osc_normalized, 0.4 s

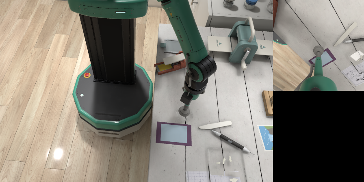R 433 388 45, 0 -1 -100, 54 84 -1, 40. Camera 877 242 867, -53 -5 -85, -10 99 1

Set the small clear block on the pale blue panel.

[-0.015, 0.011, -0.012, 0.000, 0.000, 0.000, -1.00]
